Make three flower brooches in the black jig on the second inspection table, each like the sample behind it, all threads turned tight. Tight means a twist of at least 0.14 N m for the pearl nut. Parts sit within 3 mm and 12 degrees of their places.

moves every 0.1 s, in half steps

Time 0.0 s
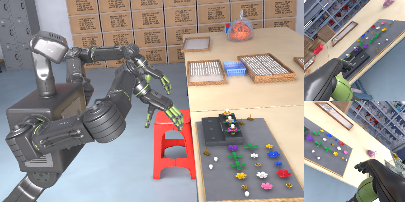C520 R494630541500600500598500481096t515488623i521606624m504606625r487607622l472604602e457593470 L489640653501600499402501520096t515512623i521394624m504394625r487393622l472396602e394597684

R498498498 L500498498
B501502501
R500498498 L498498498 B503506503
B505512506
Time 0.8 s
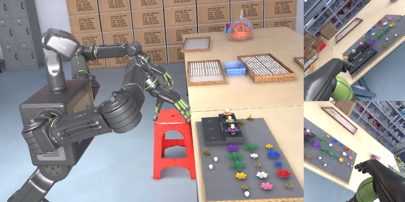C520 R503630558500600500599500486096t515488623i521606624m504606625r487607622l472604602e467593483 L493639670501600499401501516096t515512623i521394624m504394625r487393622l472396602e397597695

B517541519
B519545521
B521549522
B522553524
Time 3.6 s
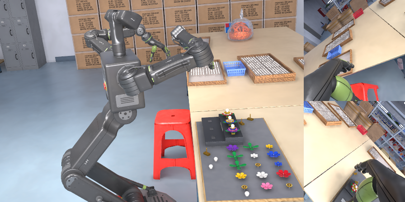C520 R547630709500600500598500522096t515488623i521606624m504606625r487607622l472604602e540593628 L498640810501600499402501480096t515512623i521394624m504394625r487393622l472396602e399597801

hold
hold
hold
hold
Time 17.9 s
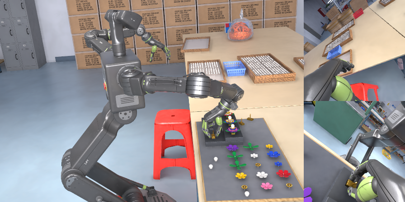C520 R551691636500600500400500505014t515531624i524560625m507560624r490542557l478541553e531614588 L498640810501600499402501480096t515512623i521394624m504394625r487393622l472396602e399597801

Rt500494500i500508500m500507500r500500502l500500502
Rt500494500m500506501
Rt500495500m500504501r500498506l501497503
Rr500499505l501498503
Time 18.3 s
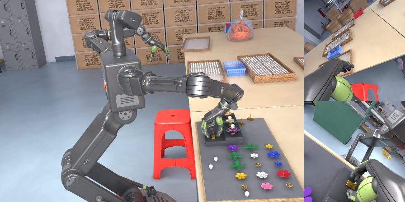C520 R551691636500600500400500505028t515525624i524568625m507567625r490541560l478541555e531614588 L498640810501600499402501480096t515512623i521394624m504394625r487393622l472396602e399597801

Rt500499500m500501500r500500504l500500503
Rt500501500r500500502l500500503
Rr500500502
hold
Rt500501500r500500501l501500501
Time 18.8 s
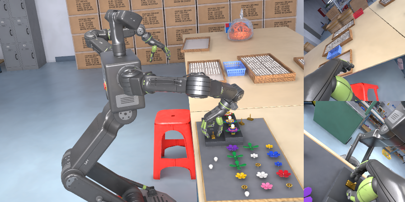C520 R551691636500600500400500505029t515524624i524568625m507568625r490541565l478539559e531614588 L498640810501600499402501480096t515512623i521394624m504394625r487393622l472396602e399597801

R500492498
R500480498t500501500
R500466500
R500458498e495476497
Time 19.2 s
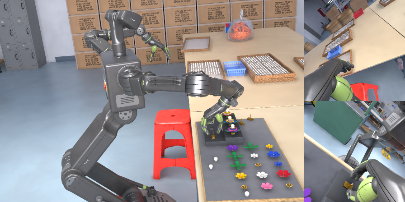C520 R551686636500600500400500505028t515525624i524568625m507568625r490541566l479539559e531613587 L498640810501600499402501480096t515512623i521394624m504394625r487393622l472396602e399597801

R500442498
R500424500
R500432500
R500468498
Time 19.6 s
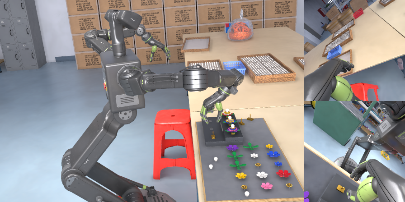C520 R551672636500600500400500505028t515525624i524568625m507568625r490541566l479539559e529607586 L498640810501600499402501480096t515512623i521394624m504394625r487393622l472396602e399597801

hold
hold
hold
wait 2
Rt500496501i500506502m499497498
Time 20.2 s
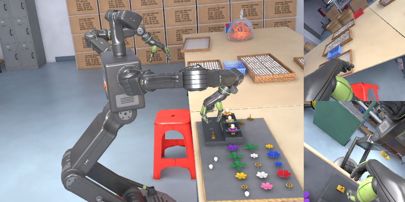C520 R551672636500600500400500505028t515525624i524568625m507568625r490541566l479539559e529606586 L498640810501600499402501480096t515512623i521394624m504394625r487393622l472396602e399597801

Rt500485502i498518502m498484486
Rt500474501i497529500m499477469
Rt500470498i493529497m500481459
Rt500476497i494519497m501492466
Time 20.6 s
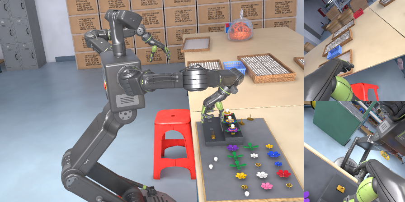C520 R551672636500600500400500505055t515501626i520597626m505545594r490541566l479539559e529606586 L498640810501600499402501480096t515512623i521394624m504394625r487393622l472396602e399597801

Ri495509497m501498484
Rm501499494
Rm500500497
hold
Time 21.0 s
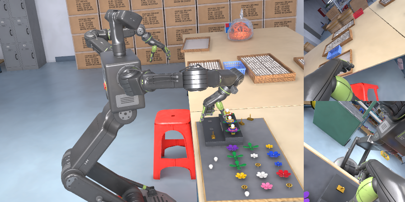C520 R551672636500600500400500505069t515488623i515602625m506543576r490541566l479539559e529606586 L498640810501600499402501480096t515512623i521394624m504394625r487393622l472396602e399597801

R507500507500508500500t500515501i500489500
R523500519500520500500t500517500
R537502531500530500500t500515497i500490499
R542506536500534500500t500510492i500490488
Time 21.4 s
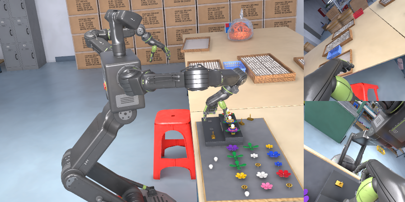C520 R556673640500600500402500518048t515504623i515590625m506544575r490541566l479539559e531607589 L498640810501600499402501480096t515512623i521394624m504394625r487393622l472396602e399597801

R544506538500536498500t501512484i501488482
R544504536500538498500t501510486i501490485
R544504538502538498500t499502497i499501501m500500499
R544504538502536498500t499504498i499498501m500500497r500500498l500500498
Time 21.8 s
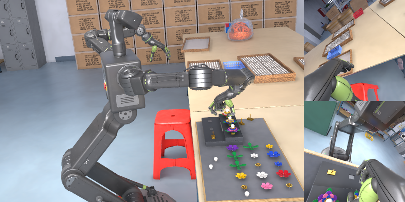C520 R566674649500600500411500545030t516516609i516579610m506544574r490541566l479539559e535609595 L498640810501600499402501480096t515512623i521394624m504394625r487393622l472396602e399597801

R544504538500536500500t500499500i500500499m501500500r500499500l500499500
R544504536500538500500t500503497i501496495m500500499r500500499l500500499
R544506536502538498500t500502499i500497497m500500497r500500497l500501498e512504525
R542504536502536498500i500497499r500500497l501500497e510500525
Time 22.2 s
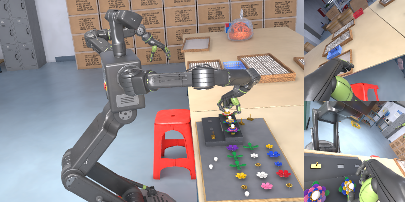C520 R576675658499600500427500568027t516517608i516576608m506544572r490540564l479539558e538611601 L498640810501600499402501480096t515512623i521394624m504394625r487393622l472396602e399597801

R542502536500536498500t500501498i500500499m500500502r500500502l500500502
R544504538500538498500t500499499i500498499m500500503r500500503l500500502
R544504538502538498500t501499499i500501500m500500503r500500503l500500503
R544504536502536500500i500501500
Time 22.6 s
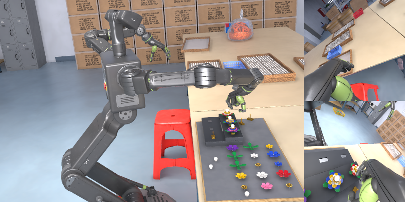C520 R585676667500600500449500586026t516518607i516574608m506544573r490540566l479539559e541612607 L498640810501600499402501480096t515512623i521394624m504394625r487393622l472396602e398597801

R544506536500536500500m500500501
R544506538500538498500
R540516535500534498500
R533536529500530498500
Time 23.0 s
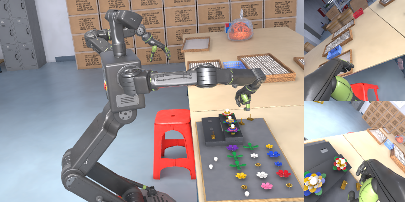C520 R595679675499600500474500597027t517518607i516576608m506544574r490540566l479539560e543614615 L498640810501600499402501480096t515512623i521394624m504394625r487393622l472396602e399597801

R523550519500520498500
R511554506502508498500
R502542498502502498500
R497518496
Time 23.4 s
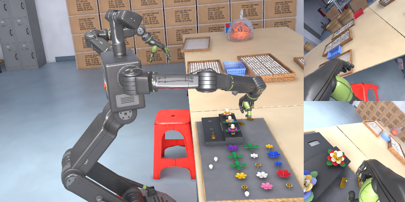C520 R598690678500600500484500599027t517518607i516576608m506544574r490540566l479539560e544621619 L498640810501600499402501480096t515512623i521394624m504394625r487393622l472396602e399597801

hold
R498498498
hold
R494506499
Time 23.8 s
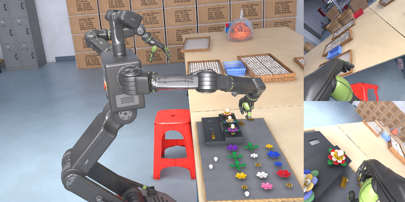C520 R598690678500600500484500599027t517518607i516576608m506544574r490540566l479539560e544621619 L498640810501600499402501480096t515512623i521394624m504394625r487393622l472396602e398597801

R486518500
R482530499
R482536501
R488536500
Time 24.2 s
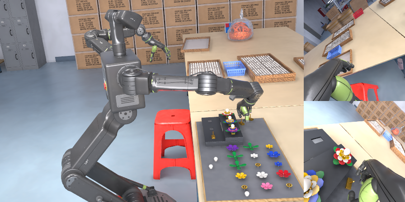C520 R595696678500600500484500599027t517518607i516576608m506544574r490540566l479539560e543623617 L498640810501600499402501480096t515512623i521394624m504394625r487393622l472396602e399597801

R494536499
R500524498
R500510498
hold
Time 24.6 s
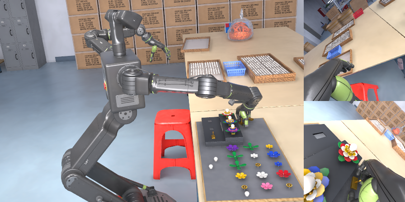C520 R594701678500600500484500599027t517518607i517575607m506544574r490540566l479539560e543627618 L498640810501600499402501480096t515512623i521394624m504394625r487393622l472396602e399597801

hold
Rt499501500
hold
R499500496
Rt500505500i500496501
Rt501505500
Ri500495501
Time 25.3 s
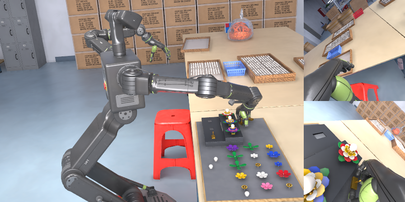C520 R594701679500600501484499599022t516522607i516574608m506544574r490540566l479539560e543626617 L498640810501600499402501480096t515512623i521394624m504394625r487393622l472396602e399597801

R499500496i501495500
Ri500495500
Rt500497500i501495500
Rt500495500i501495500
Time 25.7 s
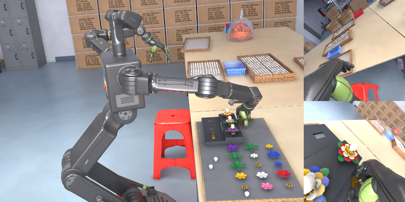C520 R594701678500600500484500599018t517523607i517569607m506544574r490540566l479539560e543626617 L498640810501600499402501480096t515512623i521394624m504394625r487393622l472396602e399597801

Ri500495500
Ri500495500
Ri500495500
Ri501495500
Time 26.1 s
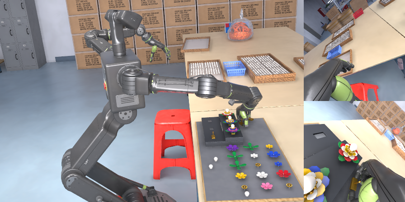C520 R594701678500600500484500599020t517519607i518564608m506544574r490540566l479539560e543626617 L498640810501600499402501480096t515512623i521394624m504394625r487393622l472396602e399597801

Ri501495500
Rt500501500i500500501
Rt500503499i500499499m500500499r500500499l500500499
Rt500505499i500498498m500500497r500500497l500500497
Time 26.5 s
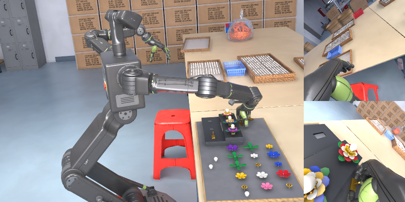C520 R594701678500600500484500599019t517519607i518562608m506544574r490540566l479539560e543626617 L498640810501600499402501480096t515512623i521394624m504394625r487393622l472396602e399597801

Rl501500497
Ri501496499m500500497r500500497
Rm500500497r500500497l501501497
Rm500500497
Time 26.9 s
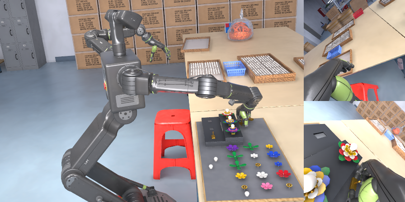C520 R594701678500600500484500599017t517522607i518563608m506544570r490540562l479539556e543626617 L498640810501600499402501480096t515512623i521394624m504394625r487393622l472396602e399597801

Rm500500497r500500497l500500498
Ri500495498m500500497l500500498
R498494500
R498482498m500501497r500501498l500501499
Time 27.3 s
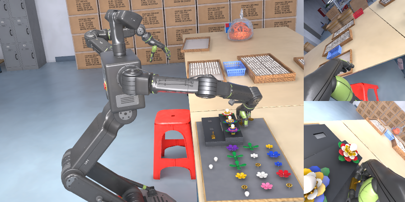C520 R594701678500600500484500599017t517522607i518563608m506544566r490540559l479540553e543626617 L498640810501600499402501480096t515512623i521394624m504394625r487393622l472396602e399597801

R500462498
R500440498
R495422495500502500500t499502499r499501499l500501499
R489410492500504500500
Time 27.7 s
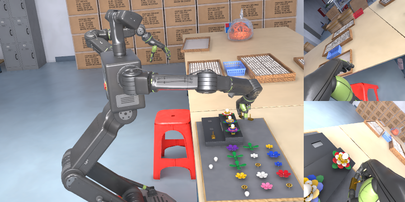C520 R594689678500600500484500599017t517522607i518563608m506545564r490541558l479541553e543619614 L498640810501600499402501480096t515512623i521394624m504394625r487393622l472396602e399597801

R469422480500508500500e482434448
R440450462500518500500
R418476450500524502500
R409488447502524502500
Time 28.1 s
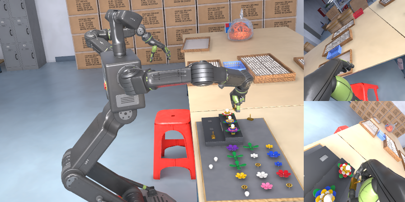C520 R583678671500600499497501600017t517522607i518563608m506545564r490541557l478541552e536605597 L498640810501600499402501480096t515512623i521394624m504394625r487393622l472396602e399597801

R410496451502524502500e442480410
R410500453500524502500e439496414
R421516457500522502500e445514427
R440544466500516500500e462526451
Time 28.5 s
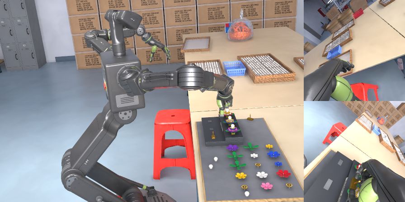C520 R564679661500600500515500599017t517522607i518563608m506545564r490541557l478541552e523604579 L498640810501600499402501480096t515512623i521394624m504394625r487393622l472396602e399597801

R463562479500510502500e484530476
R485558492
R496542499
R500518500
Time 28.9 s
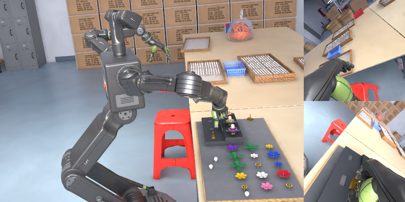C520 R559691658500600500519500598017t517522607i518563608m506545564r490541557l478541552e522609576 L498640810501600499402501480096t515512623i521394624m504394625r487393622l472396602e398597801

hold
hold
R487504506e500508498
R473510512500498500500e500510498
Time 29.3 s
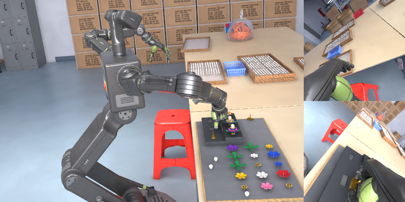C520 R558692659500600500519500598017t517522607i518563608m506545564r490541557l478541552e522610576 L498640810501600499402501480096t515512623i521394624m504394625r487393622l472396602e399597801

R475512512e502508502
R483512507
R492510503
R496510501
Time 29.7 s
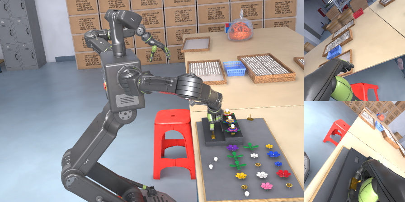C520 R554694661500600500518500598017t517522607i518563608m506545564r490541557l478541552e522611577 L498640810501600499402501480096t515512623i521394624m504394625r487393622l472396602e399597801

R500508500
hold
R500502498
hold
